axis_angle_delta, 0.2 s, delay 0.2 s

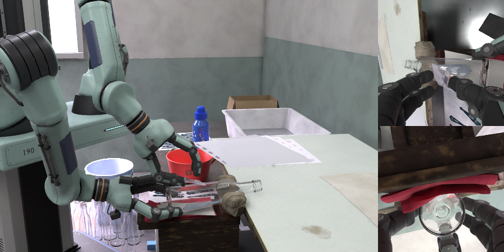R 539 24 166, 61 76 -24, -71 65 25, 65, tips 0 -45 177, 15 43 178, -15 43 178. L 565 54 238, 43 48 -76, -51 -57 -65, 24, tips 0 24 176, 15 -22 178, -15 -23 178. Camera 1201 -709 644, -61 74 -27, 77 64 0

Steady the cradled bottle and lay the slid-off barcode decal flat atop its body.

right position: 0.0 0.0 0.0; gripper: 5.1; thumb: 0.0 0.5 0.0; index: 0.0 -0.3 0.0; middle: 0.0 -0.3 0.0
left position: -0.9 -1.0 -0.1; rotation: -0.74 0.67 0.00 3.2; gripper: 2.4; thumb: 0.0 0.0 0.0; index: 0.0 0.0 0.0; middle: 0.0 0.0 0.0
